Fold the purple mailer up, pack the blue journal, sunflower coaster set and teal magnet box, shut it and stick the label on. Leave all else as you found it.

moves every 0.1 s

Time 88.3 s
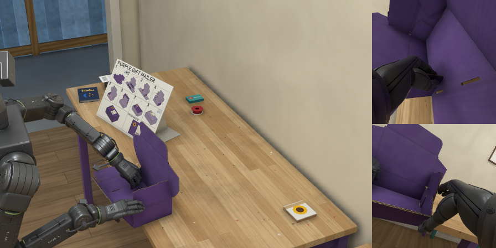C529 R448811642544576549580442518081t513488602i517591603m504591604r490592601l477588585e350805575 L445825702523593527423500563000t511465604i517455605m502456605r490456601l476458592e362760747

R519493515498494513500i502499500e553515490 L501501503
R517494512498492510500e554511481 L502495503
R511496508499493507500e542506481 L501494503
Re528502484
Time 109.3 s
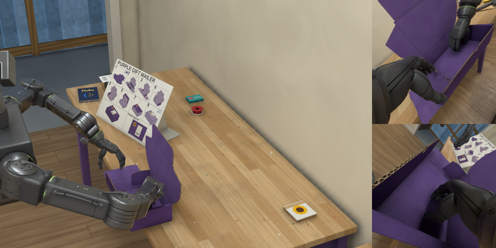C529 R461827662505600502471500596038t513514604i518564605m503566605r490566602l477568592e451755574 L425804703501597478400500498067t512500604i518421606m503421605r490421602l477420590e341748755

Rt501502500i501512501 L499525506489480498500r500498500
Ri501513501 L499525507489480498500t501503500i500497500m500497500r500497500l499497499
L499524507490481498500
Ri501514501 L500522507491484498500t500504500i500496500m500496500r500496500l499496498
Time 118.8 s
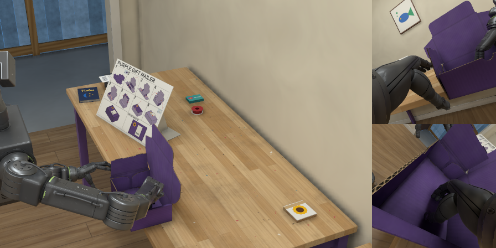C529 R462827662505600502471499596040t513513604i518566605m503566605r490566602l477568592e451755574 L419813692571569510443566452081t513513602i518408603m503408604r489408601l476411585e301802692

Li501495496l500499499
Li501496498
Li501500500
Li501502501
Li500502502l499497498
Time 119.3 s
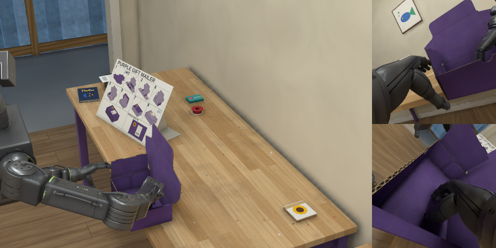C529 R462827662505600502471499596040t513514604i518566605m503566605r490566602l477568592e451755574 L420812692571569512444566451081t513513602i519404600m503408604r489408601l477412586e302803690

Li500503502
L502502502500500501500i500503502
Li500504502
Li500504502
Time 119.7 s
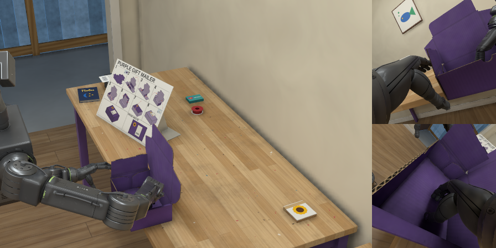C529 R462827662505600502471499596040t513514604i518566605m503566605r490566602l477568592e451755574 L420812692571569512444566451081t513513602i518406601m503408604r489408601l476411585e302803691

Rt500500501 Li500504502
Li500504502
hold
Li501504502
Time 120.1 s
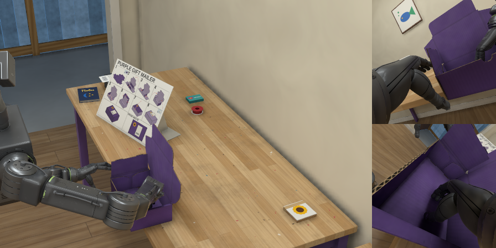C529 R462827662506600502471500596039t513514605i518566605m503566605r490566602l477568592e451755574 L420813692571570512444566451081t513513602i518408603m503408604r489408601l476411585e302803691

Rt500499500 L503500502499500501500
L510497503496498505500l500499499
L518493504492498510500
L525491505489502513500i500501500
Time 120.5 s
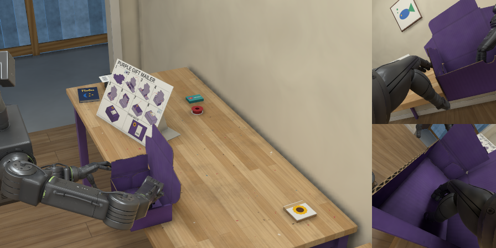C529 R462827662506600502471500596039t513514605i518566605m503566605r490566602l477568592e451755574 L422812692568572511442563448081t513513602i518411604m503408604r489408601l477412586e305804692

L528491506488507513500i500499499m500499500
Rt500498500 L524493506489510512500i500497499l500498499
L520496506490510511500t500502499i501491496m500498499r500498499l499496497
L517498506492508511500i502490495m500498499
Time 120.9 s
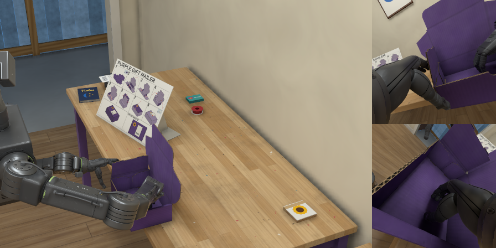C529 R461827662505600502471500596040t513513604i518565605m503566605r490566602l477568592e451755574 L428810694559581497431548445081t513513602i516410604m503407604r489407601l477411585e316805702

L516500505493507511500t500502499i503492495r500498499l500497498
L516501504495506511500t500502499i503491494m500498499r500498499
L516503503497507510500t500502499i503495494m500498499r500498499
L515504502498508510500t500503498i503490491m500497498r500497498l500497497
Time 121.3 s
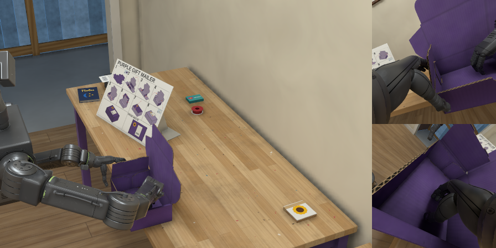C529 R461827662505600502471500596040t513513604i518565605m503566605r490566602l477568592e451755574 L432809695551585489424538447081t513516601i517403601m503405603r489405599l477409584e324804710

L513504500499510510500t500501499i504495494m500499499r500499499
L511504498502512510500t500502499i504494495m500498499r500498499l500497497
L510504496506514511500i504499499l499495496
L509504493509515512500i504501501
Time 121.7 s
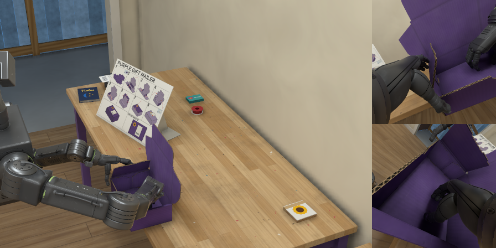C529 R461827662505600502471500596040t513513604i518565605m503566605r490566602l477568592e451755574 L435810694541590484416530455081t513518599i517395593m502403601r489403598l477408583e331802716

Ri502518500 L508505491512517512500i504503503m502500500l499497498
L507505489514517512500i502504504m503501500
L506506488515517513500i501505505
Ri502519499 L505506489515516514500i498505504m504504502
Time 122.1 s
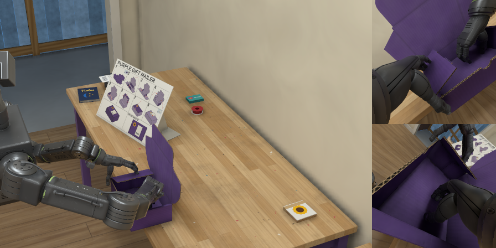C529 R461827662505600502471499596040t513513604i518565605m503566605r490566602l477568592e451755574 L437811692526596492406523474081t513519599i521398596m501398599r489402598l476405580e339799721

L504506490515514515500m505505502e535487513
L504506491514513517500i497503502m504506503e547465533
Ri501518500 L503506495512510519500m503506502e559436552
L502505502509509522500e561422555
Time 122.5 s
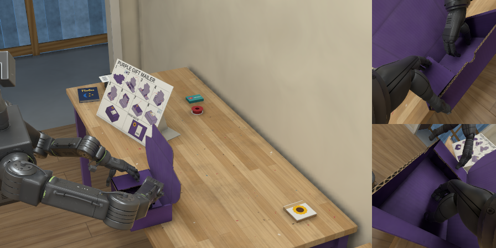C529 R462827662506600502471500596040t513514604i518566605m503566605r490566602l477568592e451755574 L437813688510599504401510491081t513518599i518402599m505402600r489402598l476405580e352791729

L502502509506507524500m501504501e555422543
Ri501517500 L503497513502507525500e545433528
L504493512499508525500m499501501e536443517
Rt500498501 L504492511496511521500e525453512
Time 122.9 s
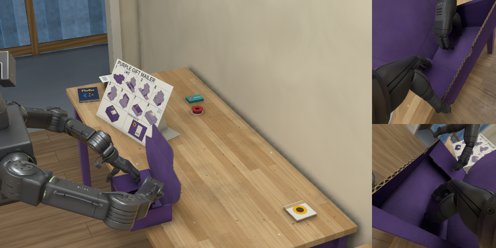C529 R462827662505600502471500596040t513514604i518566605m503566605r490566602l477568592e451755574 L437813689489599509401489499081t513519599i517403600m506403601r490402598l476405580e367770740

L504494511495513517500t500498501i500502501m497502501r500503501l500502501e516462510
L504496510494516513500t500495501i500503501m498501500e510468509
Ri501516500 L503498510494520510500t500489504i500507503m498503501r499505503l500504503e506473508
L503500509494522508500t500478505i500512504m499506501e503480506
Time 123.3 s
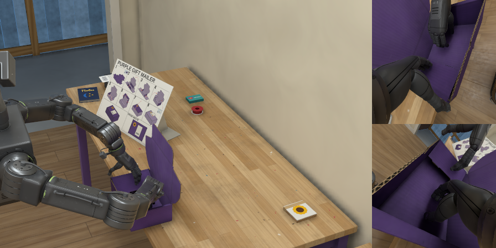C529 R461827662506600501471500596039t513514605i518566605m503566605r490566602l477568592e451755575 L437811693472596508406471517081t513514600i517406601m504404601r490403598l476407582e372759743

L502501508495524506500t500476505i500513504m500507502r499506504l500504503
Rt500497500 L502502507495525504500t501471502i500515503m500508502
L501502506495525503500t501475500i500515504m500510503r500507503l500503502
L501504505495525501500t500492501i500506502m500506502
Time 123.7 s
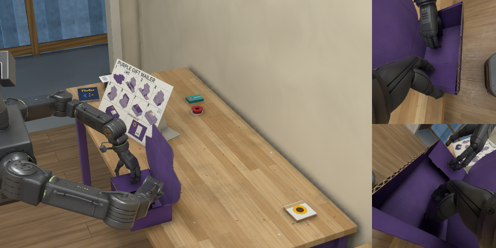C529 R461827662505600501471500596040t513513605i518566605m503566605r490566602l477568592e451755575 L438810695470595511415468542052t513483605i517424606m503413604r489406601l476411585e372755744

L501505505495525499500t499530497i500490499m500500501
Ri501515500 L501508505494525497500t499527499r500504500l500502502
L500509504494525495500t499520498i500493498m500501501r500506500l500504502
Rt500497500 L501510504493523495500t500504499r500504500
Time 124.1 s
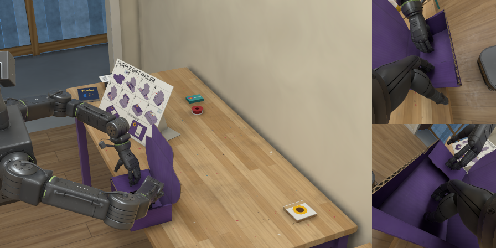C529 R461827662505600502471500596040t513513605i518565605m503566605r490566602l477568592e451755575 L438811696475596513428473564079t512506604i517415605m503414605r489413602l476414587e370756745

Ri501515501 L501511503494522495500t500497500i500502500m500505501r500503500l500501501
L501511503493521495500t500495501i500502501m500502501r500504500l500501501
L501513503493520496500t500486502i500507502m500505501r500507500l500503501
L502513504493519496500t501474500i500514501m500508500
